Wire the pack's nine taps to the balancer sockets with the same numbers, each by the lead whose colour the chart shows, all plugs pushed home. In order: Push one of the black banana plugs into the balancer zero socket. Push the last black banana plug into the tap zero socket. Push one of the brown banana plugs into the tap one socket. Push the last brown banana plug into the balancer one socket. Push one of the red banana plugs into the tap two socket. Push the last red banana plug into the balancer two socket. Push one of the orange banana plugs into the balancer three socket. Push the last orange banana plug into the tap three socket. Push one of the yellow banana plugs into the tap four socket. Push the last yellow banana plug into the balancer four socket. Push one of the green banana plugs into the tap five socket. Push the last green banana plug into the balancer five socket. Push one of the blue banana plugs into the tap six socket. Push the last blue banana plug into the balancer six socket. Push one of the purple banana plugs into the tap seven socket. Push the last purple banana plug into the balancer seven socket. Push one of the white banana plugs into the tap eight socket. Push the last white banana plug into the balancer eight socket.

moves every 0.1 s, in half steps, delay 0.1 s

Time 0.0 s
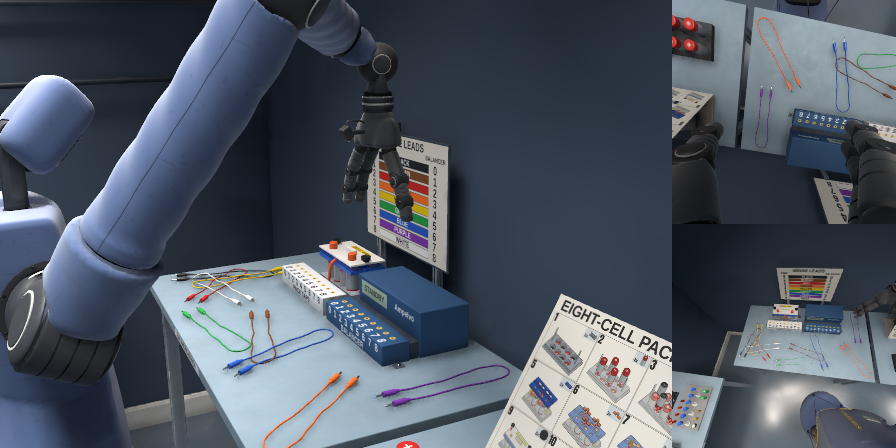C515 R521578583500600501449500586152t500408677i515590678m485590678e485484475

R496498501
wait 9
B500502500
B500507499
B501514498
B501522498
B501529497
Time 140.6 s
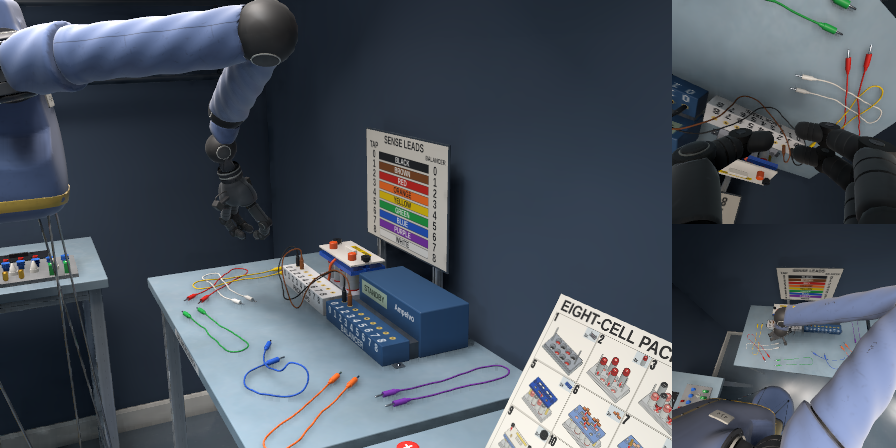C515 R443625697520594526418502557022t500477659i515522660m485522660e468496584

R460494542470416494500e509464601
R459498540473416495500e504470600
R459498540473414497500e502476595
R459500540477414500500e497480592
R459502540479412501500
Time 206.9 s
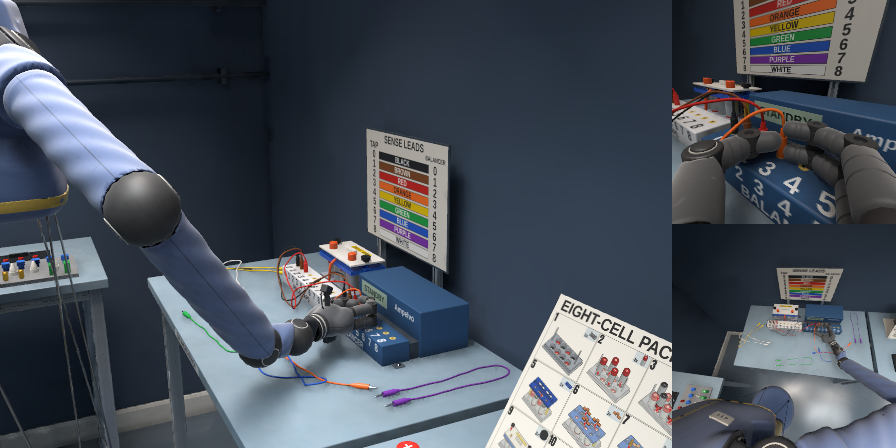C515 R514655646556505583583499444001t500485659i515508660m485510662e422564522

R494516500
hold
hold
R494510500e504502505
R494504500m500484491
R493500498t500511493i500494495m500490493
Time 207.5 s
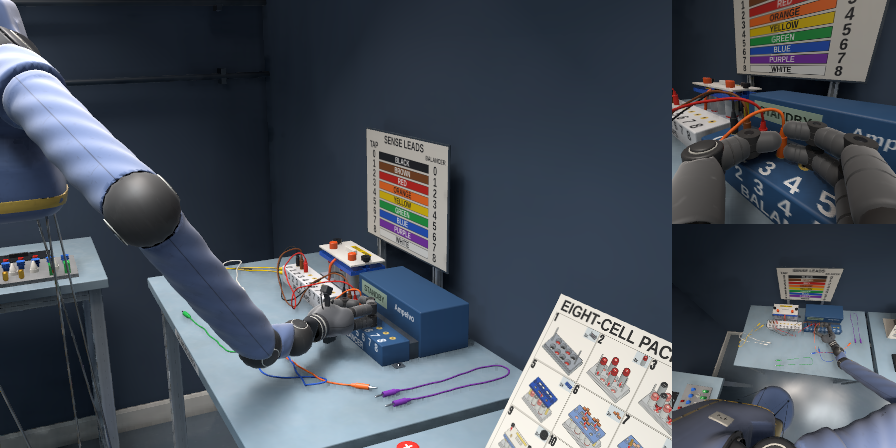C515 R514656646556505583583499444001t500485659i515508660m485510662e423563523

R493496498t500500497i500505498m500502497
R493494498t500493499i500512499m500510498
R494492500t500491501i500513500m500511499
Rt500492501m500511500
Rt500496500m500505500
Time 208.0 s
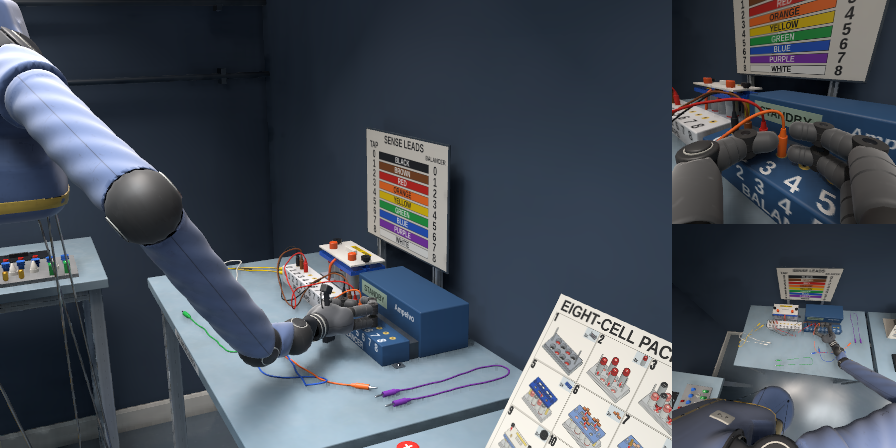C515 R514655645556506583583500444015t500480658i515517659m485517660e422563522

Rm500501500
hold
hold
R484486478t500501500
R471472453497500499500
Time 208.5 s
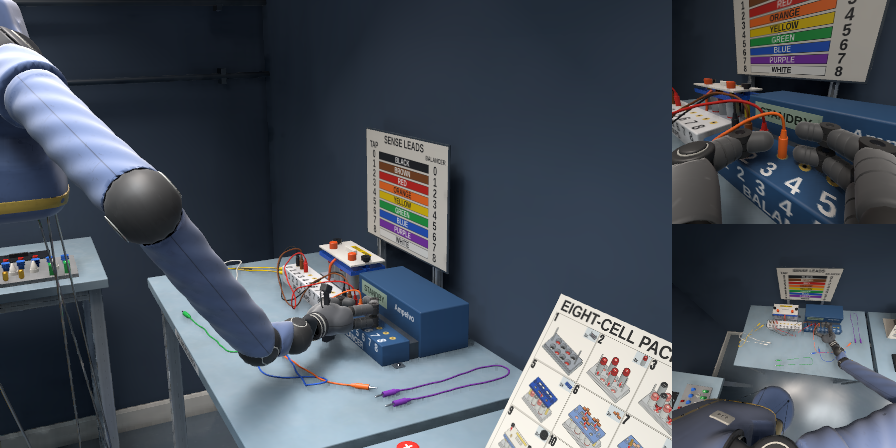C515 R513655645556506583583500444023t500476658i515522660m485522660e422563522

R468454435483498493500
R475440435464496488500
R485436435445492483500
R489442440433486479500
R494450443427480479500
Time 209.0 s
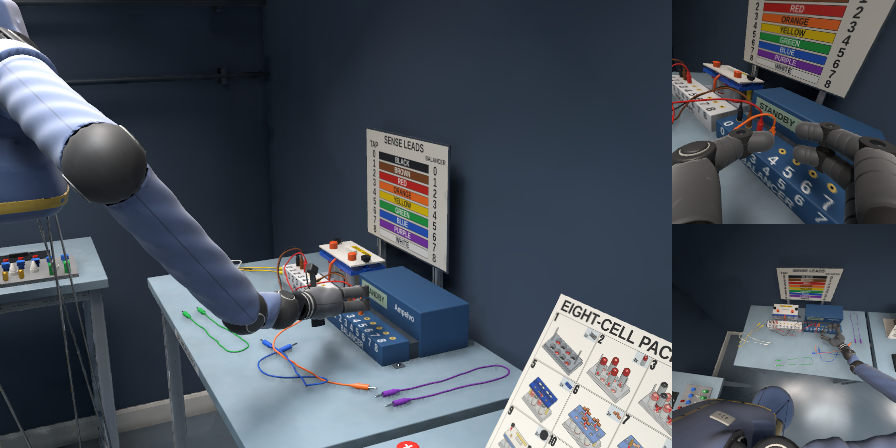C515 R507642627555528579583471453022t500477658i515522660m485522660e412536503

R499456443423474481500
R503460444422468483500
R504462446422462485500
R506468445426458488500
R508472446427454492500
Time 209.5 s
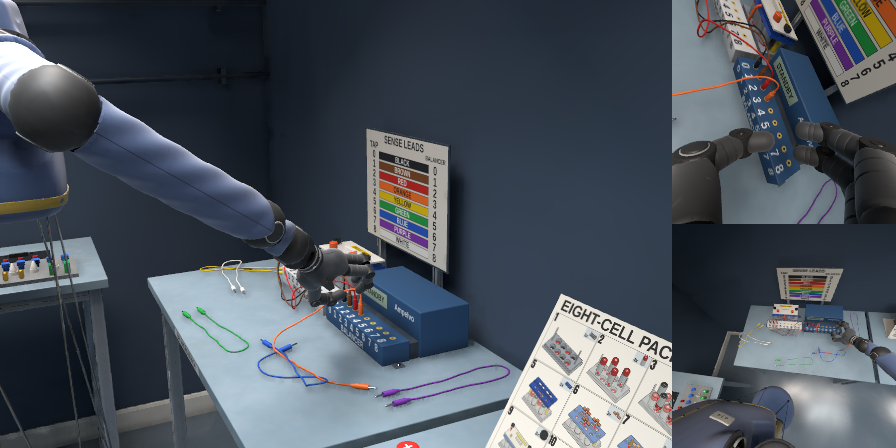C515 R508634612543568560581442507022t500477658i515522660m485522660e403519495

R512478445428450496500i500499500
R512482445430448502500e560498538
R514490444434444506500
R516492439433438509500
R518502438437436514500
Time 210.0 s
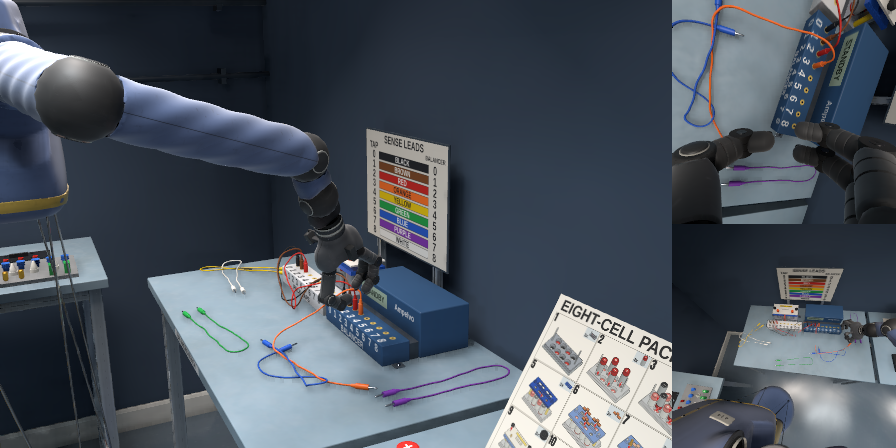C515 R510632597524592532564460566022t500477658i515521660m485522660e411518500

R517516434443440518500
R517538430455452518500
R517560428467466516500
R513578440480482509500e540520541
R509584459
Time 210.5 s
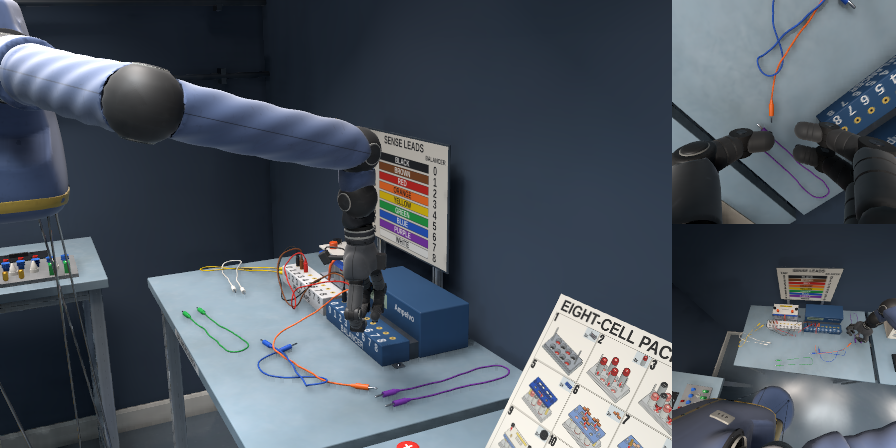C515 R514643578503600502532497595022t500477658i515521660m485522660e428521514

R505580479
R501568491
R498540501499500498500
hold
hold
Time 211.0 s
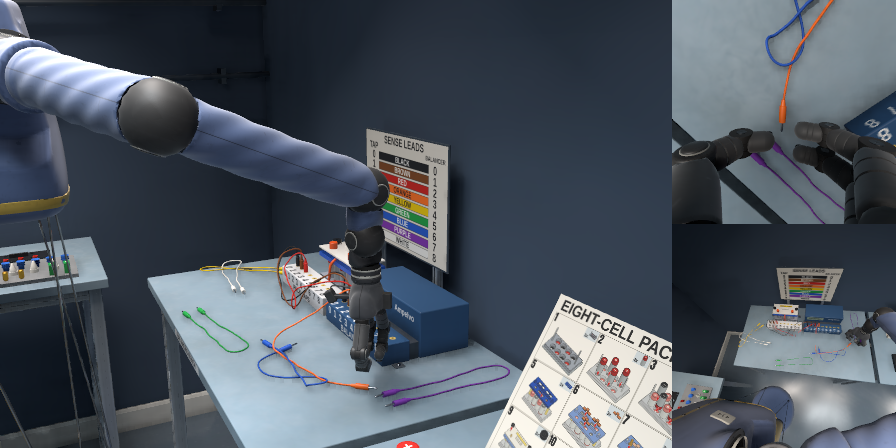C515 R516660574503600499530500595022t500477658i515521660m485522660e432527519

hold
R494472502
R487446507500502500500
R473432518500512500500
R453434529500522500500
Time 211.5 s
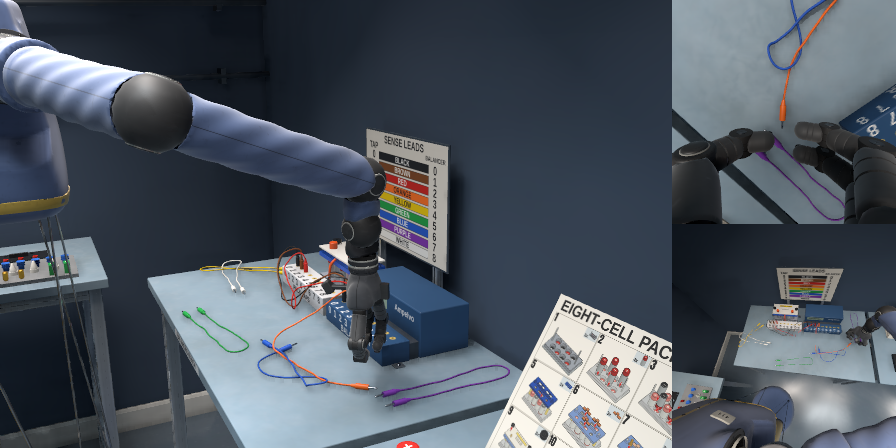C515 R514653575503600499532500595022t500477658i515521660m485522660e430525517

R433452539498534501500
R419472546498542501500
R412498551501546502500e494496494
R414518550501546502500e497506499
R423536547501540502500e501518504
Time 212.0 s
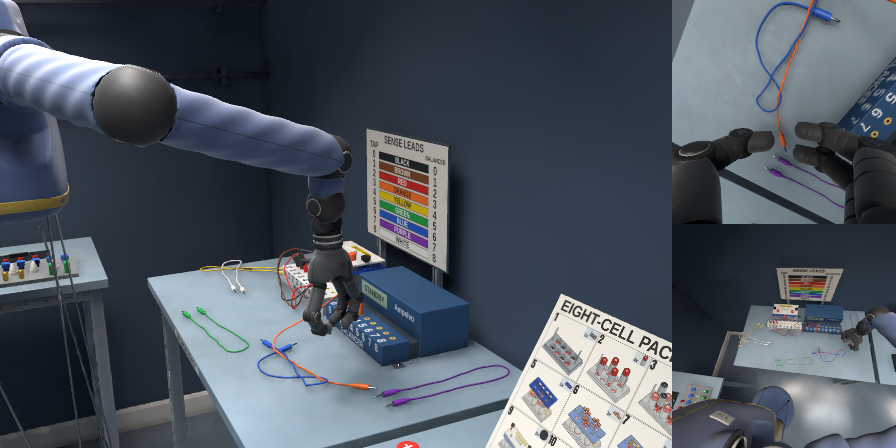C515 R495646586503600498562500579022t500477658i515521660m485522660e426522512

R437550537500534500500e505522507
R458554524500524500500
R473552514501516502500
R487532507
R494510502502502499500
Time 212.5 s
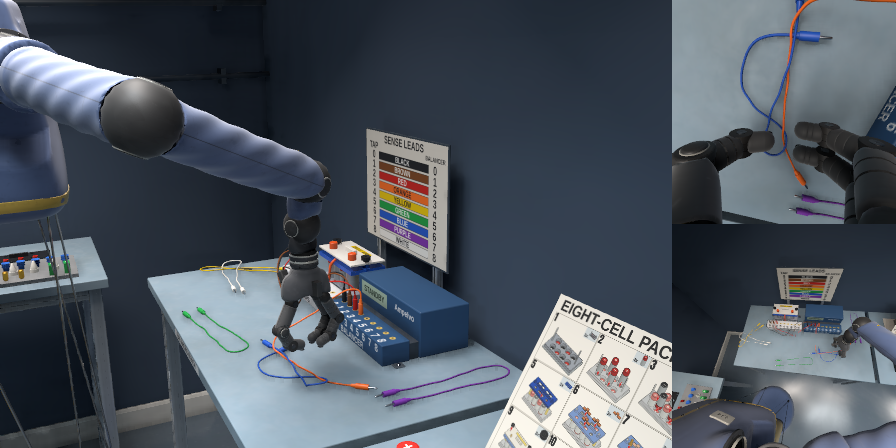C515 R484660593502600497579501561022t500477658i515521660m485522660e428528514

hold
R496496501
hold
hold
R496506482501514502500t500501500i500499500m500499500
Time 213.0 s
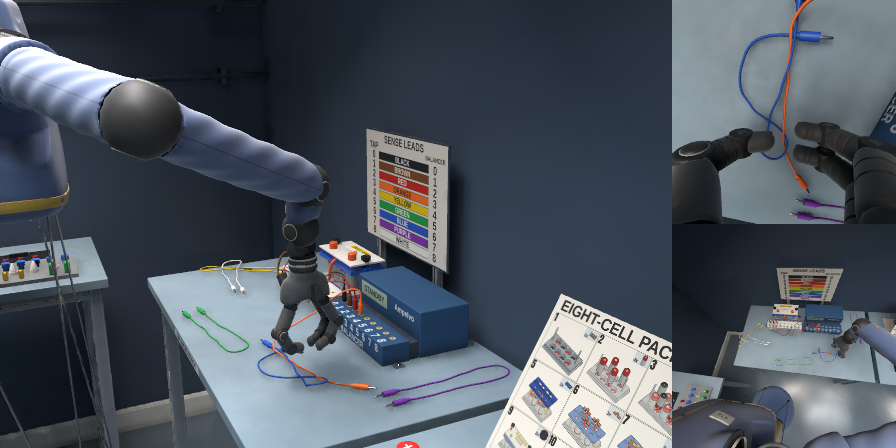C515 R484660593503600497579500561022t500477658i515521660m485522660e427527514

R493516462503528503500t500505498i500496499m500496499
R493526456503532503500t500501500i500499500m500499500
R493530462503528501500t500506497i500495498m500495498
R495532474503520501500t500500501i500499500m500499500
R496532484502512499500t500504499i500496499m500496499
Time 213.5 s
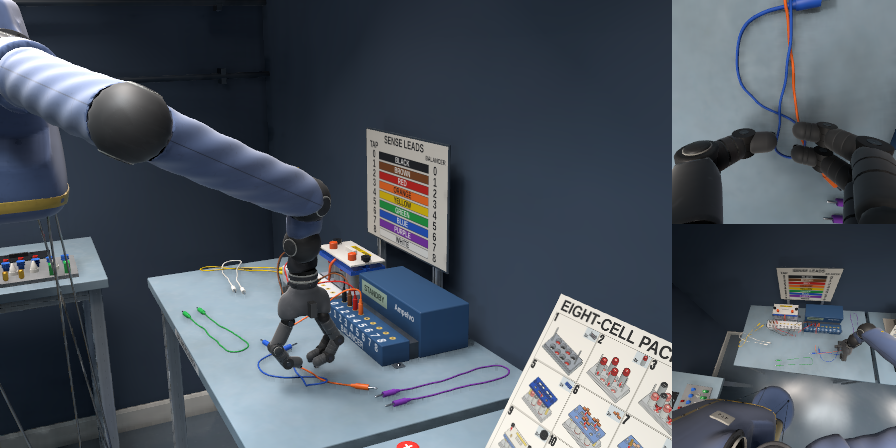C515 R483666584500600499591501543014t500482657i515518659m485518659e424528511

R496528495500506500500t500497502i500502501m500501501
R496526499i500502501
R498518501
R498510501i500501501m500501501
hold
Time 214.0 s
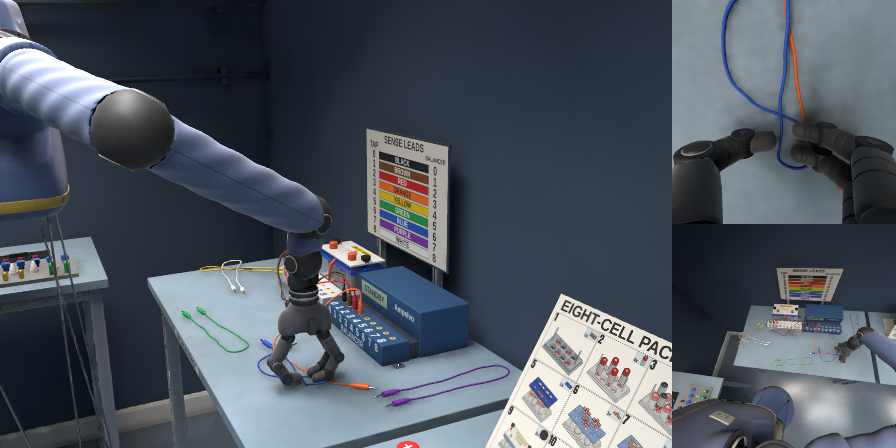C515 R483673583499600500592501539016t500480658i515518659m485518659e424531512

R496502499
Ri500502502
R497500499500500500500
Rt500505500i500498502m500496500
R496502499i500497501m500495500
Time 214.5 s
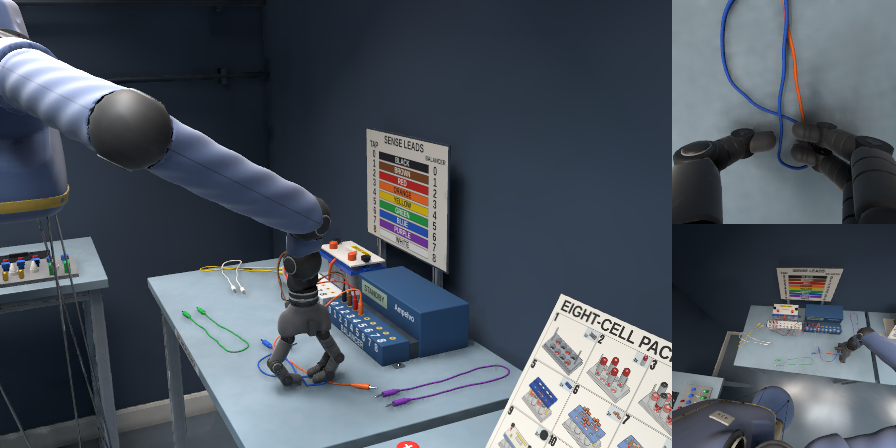C515 R483673583500600500592500539017t500479658i515518659m485519660e424531511

R496504499t500505500i500496501m500495500
R495504498t500504500i500501501m500495500
Rt500503500m500495500
Rt500503500m500495500
Rt500504500m500494499
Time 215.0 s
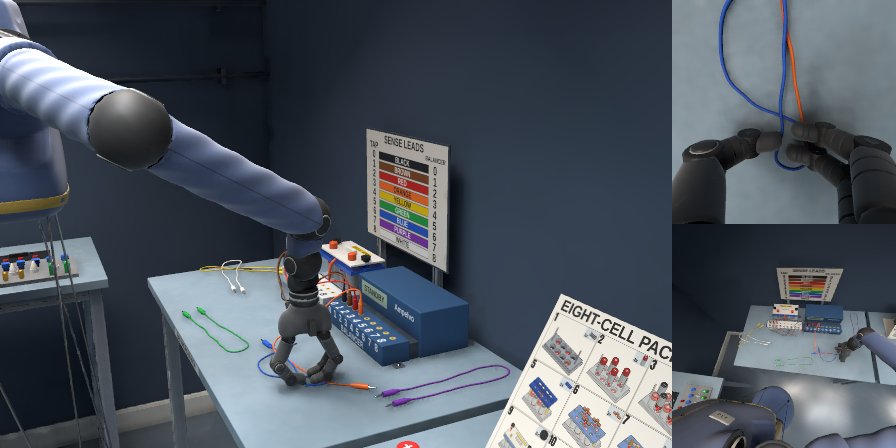C515 R483673583500600501592500539006t500486659i515517659m485512661e423531511

Rm500494499
Rt500504500m500494499
Rt500504500m500495500
Rt500504500m500495500
Rt500504500
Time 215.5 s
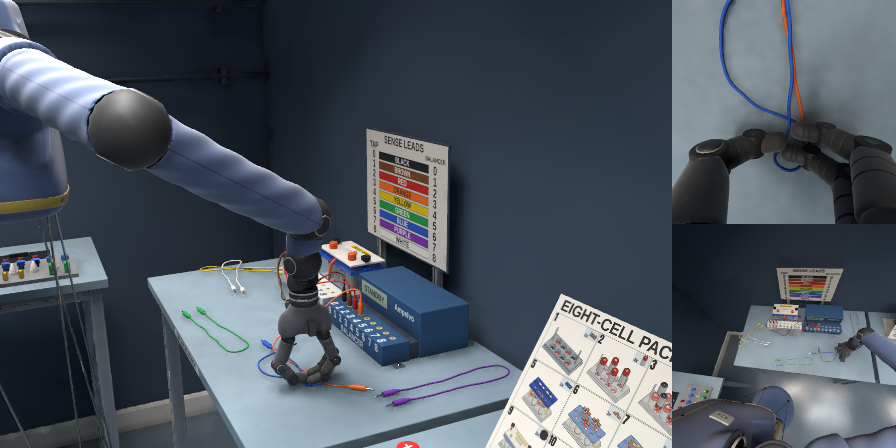C515 R483673583500600501592500539000t500492659i515517659m485506661e423531511

Rt500499500m500499499
Rt500504497i500497500m500495497
Rt500509493i500492497m500490494
Rt500513491i500489496m500487492
R493498498t500513491
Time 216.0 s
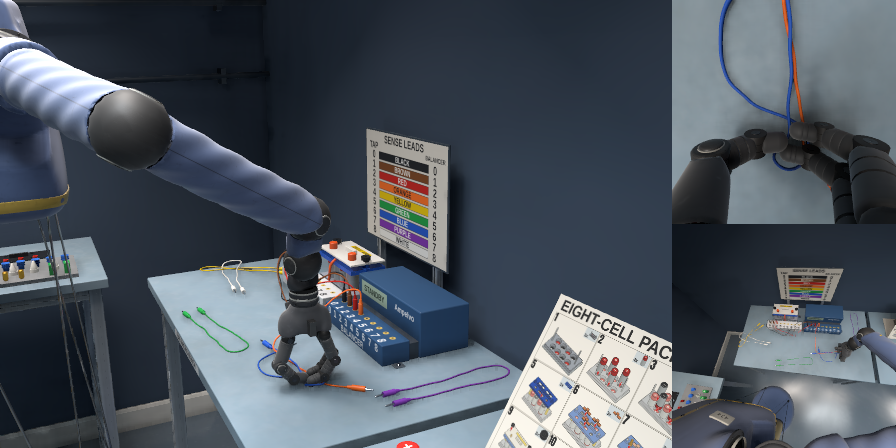C515 R483674583500600500592500539000t500493658i515514658m485506661e423531511

R494494500
R496492499t500513491m500486492
R496490501i500496498
R496490501m500485492
R499488503t500513491i500495498
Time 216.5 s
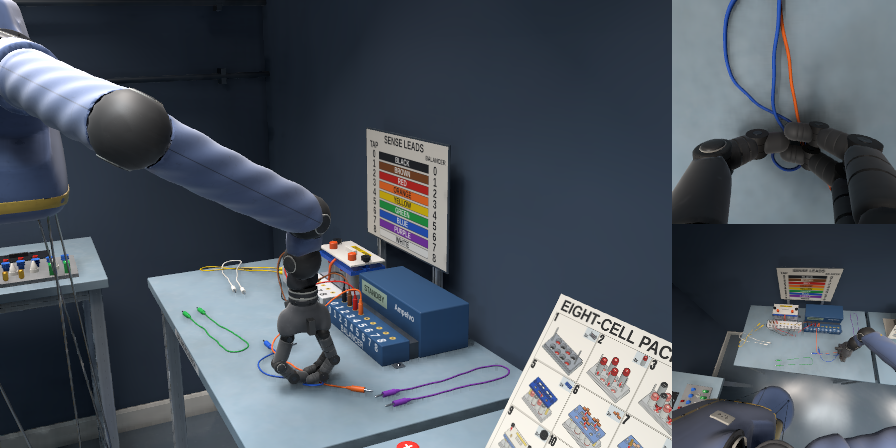C515 R483673582500600500592500539000t500495658i515509657m485506661e423531511

R499480503
R500468506e502486499
R503454509t500514490i500494497
R512442517
R517438524
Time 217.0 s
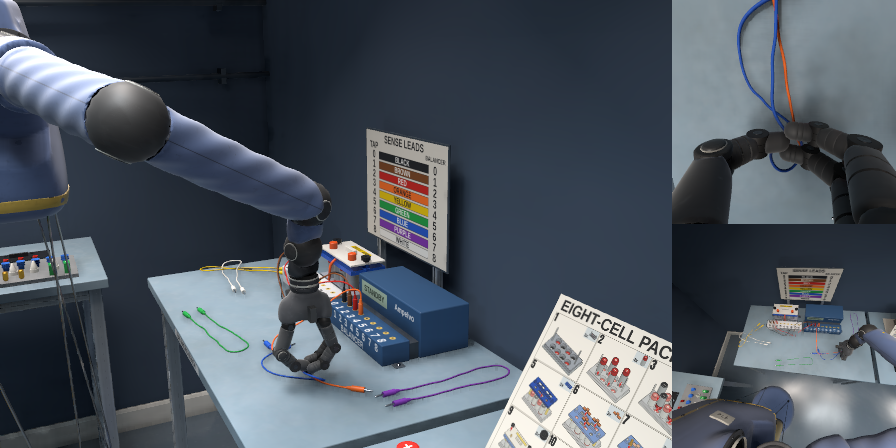C515 R484665584500600500592500539000t500495659i515509657m485505661e423528510

R519444529
R511466519
R503486508
R498496501
hold
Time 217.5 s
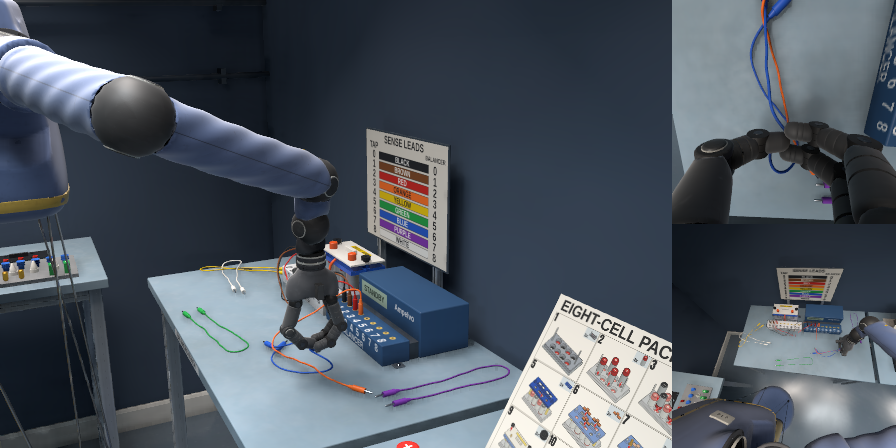C515 R487656588500600500592500539000t500495659i515510657m485505662e425526512

hold
hold
hold
hold
hold
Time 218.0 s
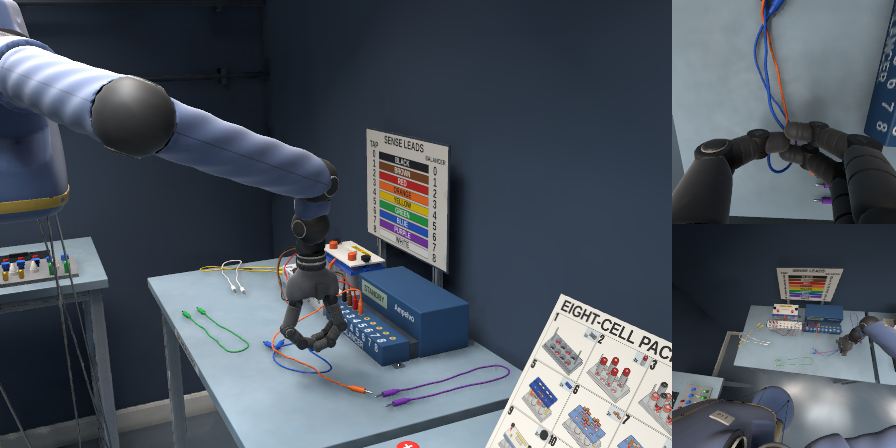C515 R487656588500600500592500539000t500495659i515510657m485505661e425526512

hold
hold
R506494511
R516492520499498498500
R523492528499496498500
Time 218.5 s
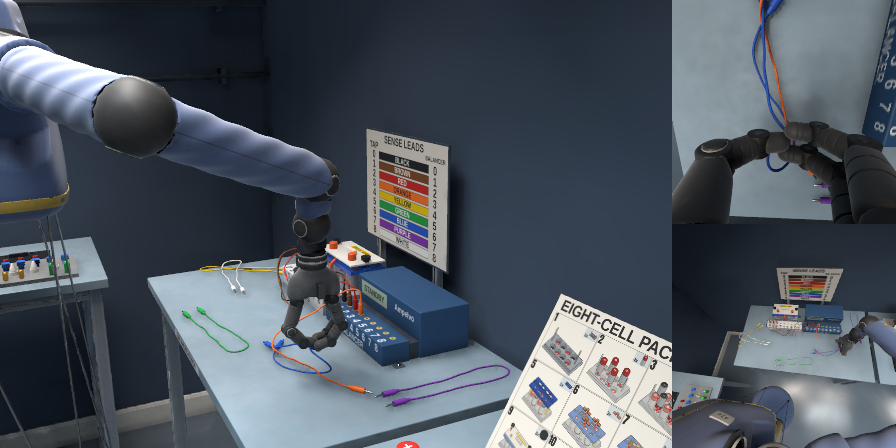C515 R489656590500600500592500539000t500496659i515510657m485503661e427526513

R526492531500494500500
R527494535500492500500
R531496538500492500500
R529500540500490500500e538506542
R529504540499490498500
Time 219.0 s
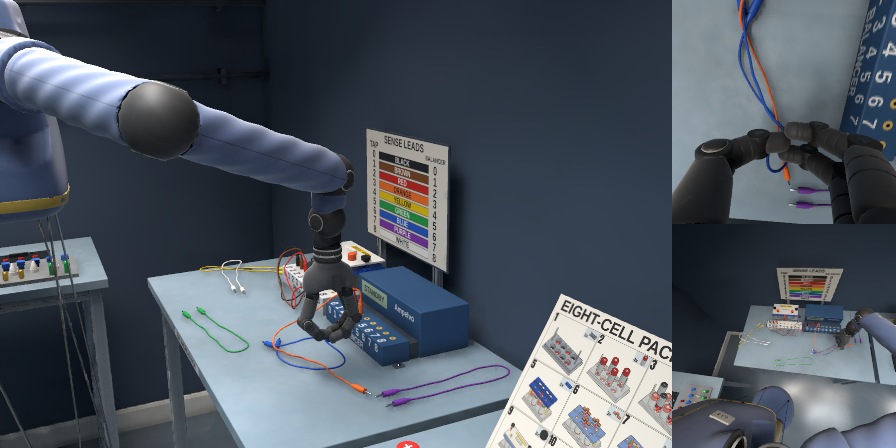C515 R496656598500600500589500545000t500496659i515510657m485503661e432528519

R527512541499488498500
R522518537499488498500
R513526529500488500500
R502532518500488500500
R494530508499492498500
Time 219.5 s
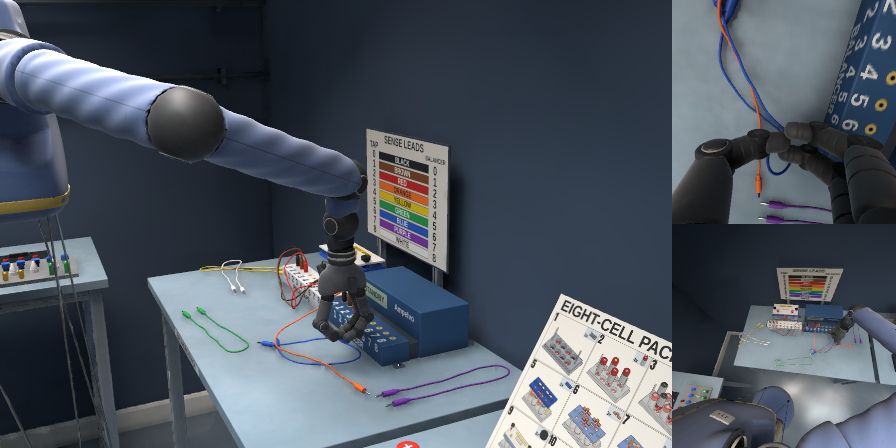C515 R502661607500600500584501554000t500496659i515510657m485503661e440531529

R490526501499494498500
R489514500
hold
hold
hold
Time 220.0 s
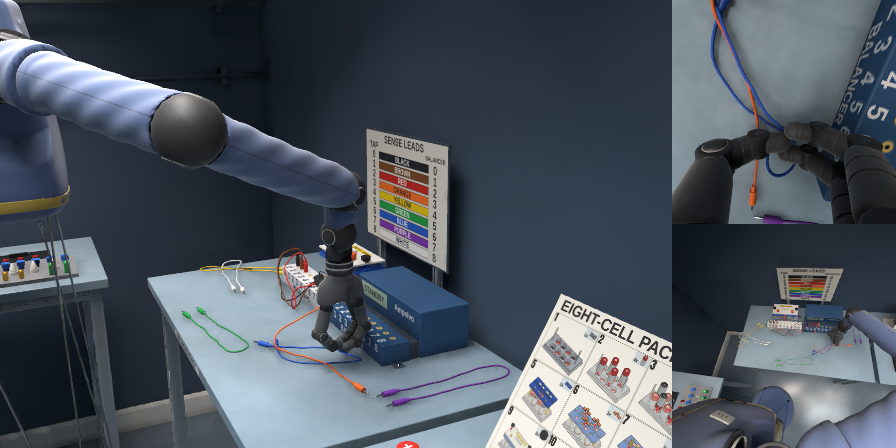C515 R501666607500600499582500557000t500496659i515510657m485503661e441534530

hold
hold
R496506499
R495516498
R492522496
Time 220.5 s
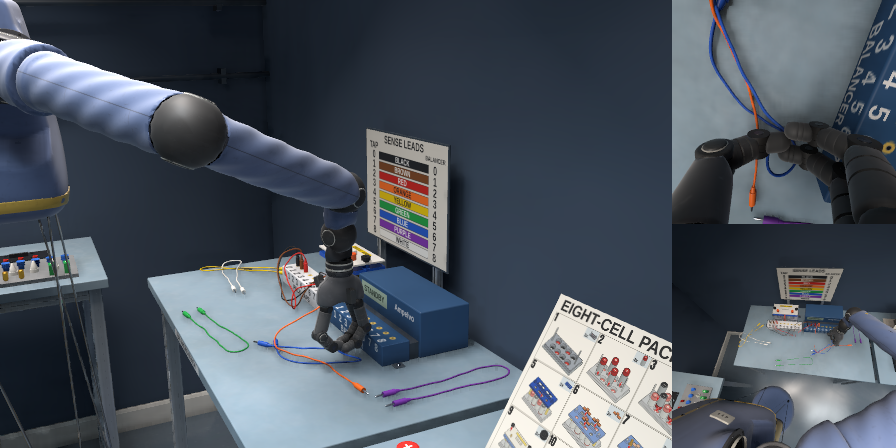C515 R501667607500600499582500557000t500496659i515510657m485503661e441534530

R493520498
R493516498
R496510499m500488492
Rt500504494i500499499m500496495
Rt500489498i500509501m500511499
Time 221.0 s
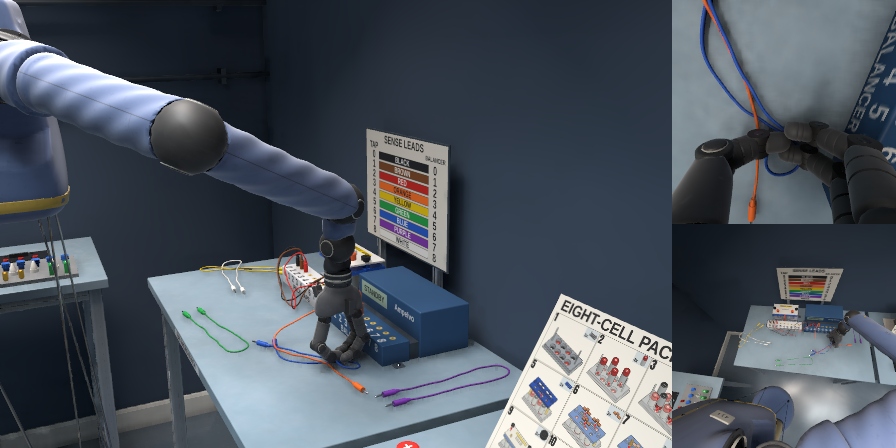C515 R500672606500600499582500557000t500496659i515510657m485503661e440536531

Rt500479500i500516502m500516499
Rt500479503i500517503m500523501
Rt500484503i500514502m500521501
Rt500493501i500509501m500519500
R501498504m500515501
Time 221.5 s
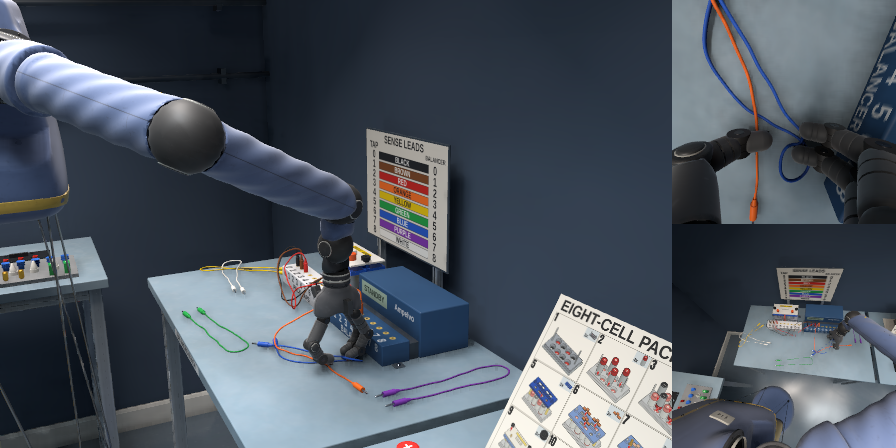C515 R500672605501600500582499557029t500473659i515528660m485522659e440536530

R504498505501500502500t500499499i500502501m500513501
hold
Ri500499500m500511502
Ri500497500
R505496507i500496499m500511503
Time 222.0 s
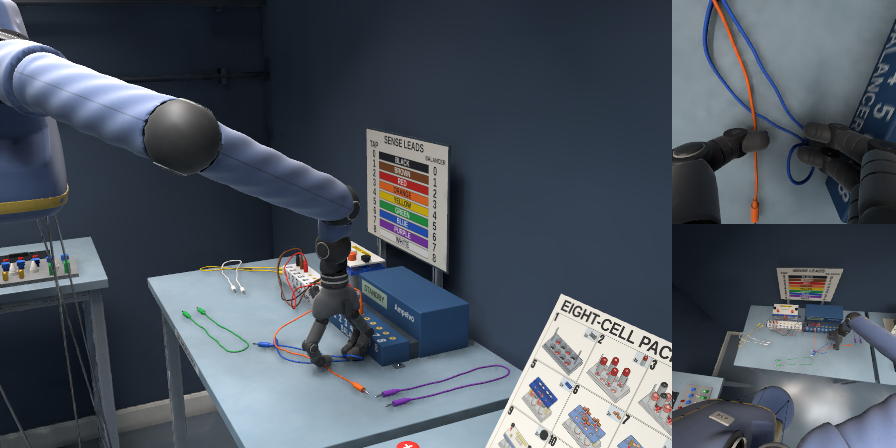C515 R499672605502600501582498557035t500472658i515531661m485526658e439536529

R505490507i500496499
R504480505i500496499m500510503
R503466501
R503454497m500507502e504480501
R502444487i500499500m500503501
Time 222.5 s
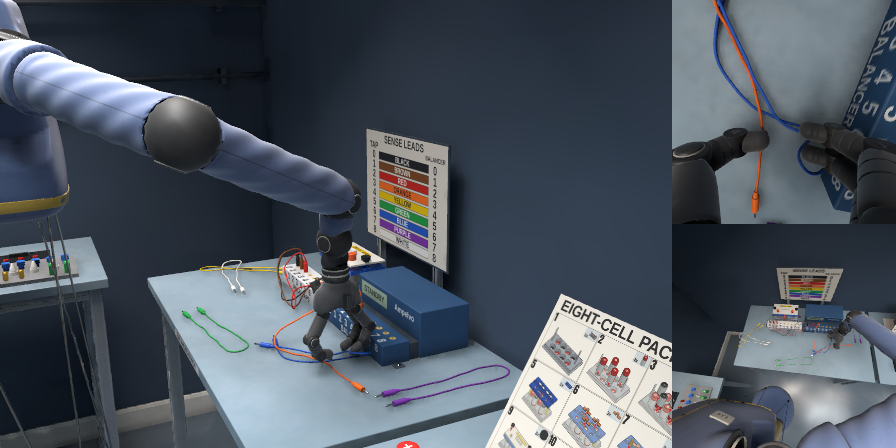C515 R500668605502600501582498557036t500472658i515526660m485534661e439535528

R501442478m500496500
R498462484i500501500m500492498
Ri500501500m500492498
hold
hold
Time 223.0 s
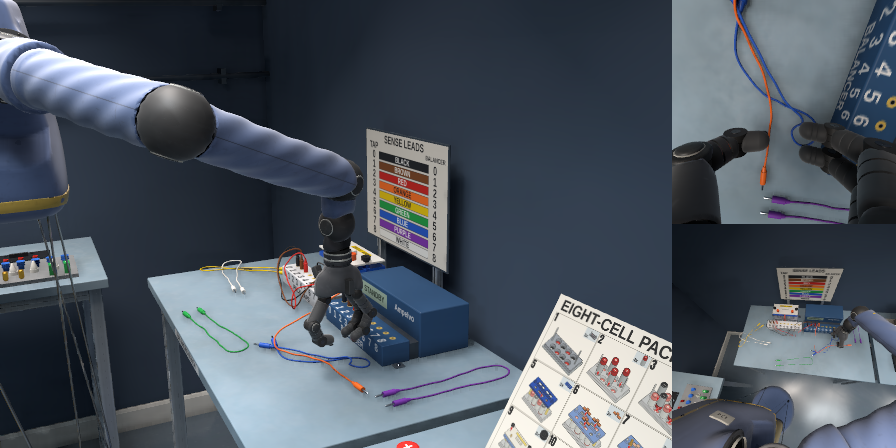C515 R501659602500600500582499557034t500472658i515527660m485528660e437530525

hold
R498466494t500503500i500496500m500496500
R503438484i500495500m500495500
R512428462497504499500t500503500m500495500
R520440442t500503500
